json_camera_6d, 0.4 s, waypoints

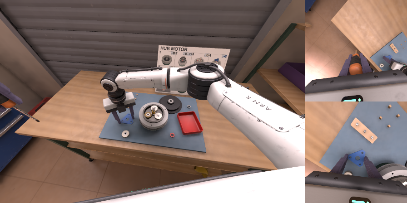R -147 96 562, 0 66 75, 92 -29 25, 64. L -445 6 313, 0 65 76, 67 -56 49, 29. Base. Head -8 49. Camera 512, 0 -66 -75
{"right": {"position": [-0.147, 0.096, 0.562], "rotation": [-0.383, -0.697, 0.606, 0.924, -0.288, 0.254], "gripper": 0.064}, "left": {"position": [-0.445, 0.006, 0.313], "rotation": [-0.743, -0.507, 0.437, 0.670, -0.562, 0.486], "gripper": 0.029}, "base": [0.000, 0.000, 0.000], "head": [-0.143, 0.855]}

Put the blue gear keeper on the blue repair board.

{"right": {"position": [-0.146, 0.096, 0.562], "rotation": [-0.384, -0.697, 0.606, 0.924, -0.287, 0.254], "gripper": 0.078}, "left": {"position": [-0.444, 0.006, 0.313], "rotation": [-0.743, -0.507, 0.437, 0.670, -0.562, 0.486], "gripper": 0.000}, "base": [0.000, 0.000, 0.000], "head": [-0.140, 0.853]}
